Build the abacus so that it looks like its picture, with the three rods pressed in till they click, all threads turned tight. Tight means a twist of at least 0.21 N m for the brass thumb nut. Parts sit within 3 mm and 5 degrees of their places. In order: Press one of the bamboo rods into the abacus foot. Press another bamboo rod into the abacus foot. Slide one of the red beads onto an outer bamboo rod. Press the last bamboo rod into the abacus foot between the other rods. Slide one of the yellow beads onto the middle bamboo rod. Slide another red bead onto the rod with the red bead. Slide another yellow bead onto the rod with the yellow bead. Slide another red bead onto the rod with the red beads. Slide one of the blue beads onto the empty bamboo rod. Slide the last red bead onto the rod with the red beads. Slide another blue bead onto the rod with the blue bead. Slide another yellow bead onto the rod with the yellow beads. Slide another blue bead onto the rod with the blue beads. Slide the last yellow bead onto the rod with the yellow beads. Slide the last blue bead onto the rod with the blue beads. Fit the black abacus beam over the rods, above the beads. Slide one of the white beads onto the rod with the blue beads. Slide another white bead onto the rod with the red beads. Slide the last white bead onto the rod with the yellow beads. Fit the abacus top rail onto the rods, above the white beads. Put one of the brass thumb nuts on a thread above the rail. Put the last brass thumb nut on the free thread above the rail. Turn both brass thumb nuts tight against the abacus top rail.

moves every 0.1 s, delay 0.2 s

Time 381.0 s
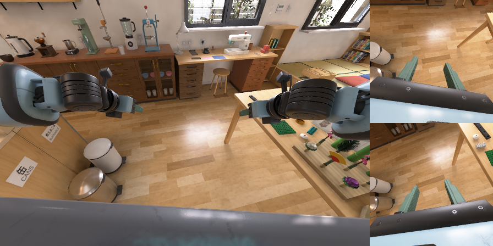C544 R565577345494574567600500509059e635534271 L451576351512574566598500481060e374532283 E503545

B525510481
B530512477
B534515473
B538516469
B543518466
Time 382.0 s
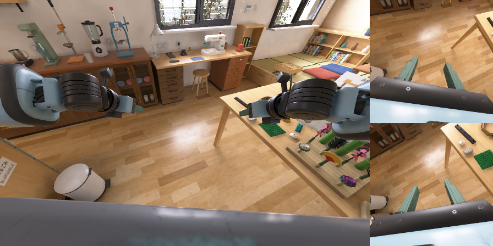C544 R566577345494574567600500509059e636534270 L451577351512574566598500481060e374532283 E503545

B563525451
B566526448
B567526447
B568526446
B568527446
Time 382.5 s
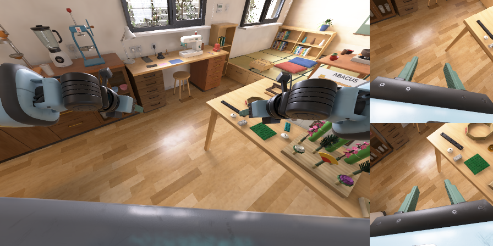C544 R566577345494574567600500509059e636534270 L451577350512574566598500481060e374532282 E503545

B569527446
B570527445
B569527445
B569527446
B567526448
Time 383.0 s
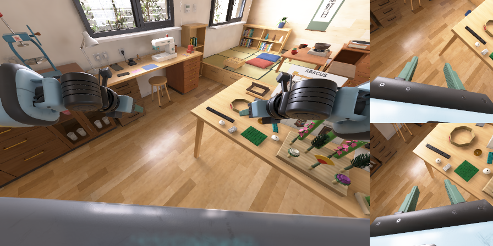C544 R566577345494574567600500509059e636534271 L451577351513574566598500481060e374532283 E503545

B565525449
B563525450
B561524452
B559523453
B556523455
